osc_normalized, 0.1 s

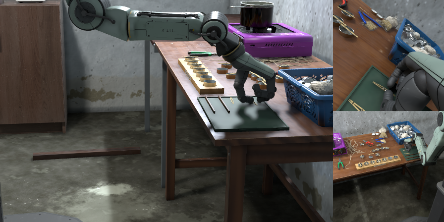R 685 -157 5, 4 0 -100, 100 -6 4, 0, tips 22 43 129, 24 71 131, 8 53 89, -13 49 80. Camera 128 -1586 480, 19 93 -31, 98 -20 1

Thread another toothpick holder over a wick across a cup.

[0.000, 0.000, 0.000, 0.000, 0.000, 0.000, 1.00, 0.000, 0.000, 0.000, 0.000, 0.000, 0.000, 0.000, 0.000, 0.000, 0.000, 0.000, 0.000]
